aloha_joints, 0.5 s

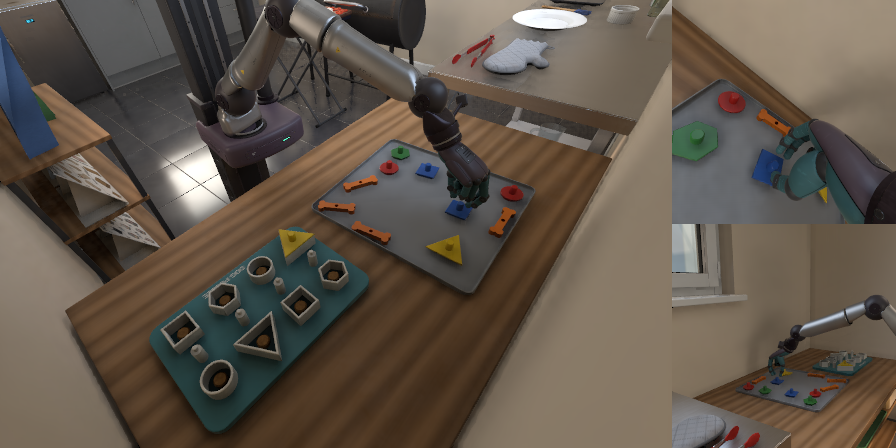R joints -16 48 0 63 -9 33 15, 736 194 54, 0 0 -100, 99 13 0, 26, tips 15 26 124, 24 67 125, 6 67 125, -9 40 66, -21 39 60. Torso joints 536. Base. Camera 1000 -356 564, -56 41 -72, 64 77 -7
[-0.282, 0.835, -0.001, 1.095, -0.166, 0.578, 0.259, 0.27, 0.015, 0.026, 0.124, 0.024, 0.067, 0.125, 0.006, 0.067, 0.125, -0.009, 0.040, 0.066, -0.021, 0.039, 0.060, 0.536, 0.000, 0.000, 0.000]

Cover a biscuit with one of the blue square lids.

[-0.285, 0.858, -0.008, 1.115, -0.168, 0.535, 0.266, 0.27, 0.015, 0.026, 0.124, 0.024, 0.067, 0.125, 0.006, 0.066, 0.125, -0.009, 0.040, 0.065, -0.021, 0.039, 0.060, 0.536, 0.000, 0.000, 0.000]
